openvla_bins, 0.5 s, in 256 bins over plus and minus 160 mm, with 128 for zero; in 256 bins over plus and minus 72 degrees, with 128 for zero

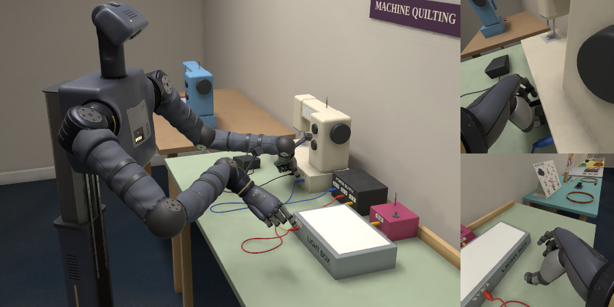R 155 186 1544, 53 61 59, 53 30 -79, 48, tips 15 4 124, 15 89 125, 6 43 74, -10 40 66, -21 39 59. L 259 85 2151, 40 79 46, 33 34 -88, 13, tips 15 -27 107, 17 -65 108, 7 -45 66, -10 -43 58, -22 -40 52. Base. Camera 894, -1 -93 -36

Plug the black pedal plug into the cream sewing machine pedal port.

128 128 128 128 128 128 127 128 128 128 128 128 128 128 128 128 128 128 128 128 128 128 123 102 100 127 144 131 67 128 134 128 127 121 127 127 128 132 128 129 131 128 129 132 128 128 128
